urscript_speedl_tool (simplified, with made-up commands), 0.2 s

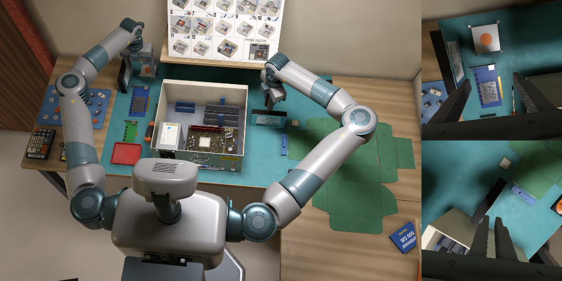R 216 1360 845, 0 100 0, 35 0 -94, 12. L -317 1410 1057, 0 100 0, 100 0 -10, 85. Base. Camera 2401, -1 89 45, 100 1 0

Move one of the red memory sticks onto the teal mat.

right: speedl(in_tool([-0.246, -0.005, -0.025, 0.02, 0.02, 1.25]), a=5)
right: rq_move(231)
left: speedl(in_tool([0.000, 0.000, 0.000, 0.00, 0.00, 0.00]), a=5)
left: rq_move(85)
set_base([0.000, 0.000, 0.00])
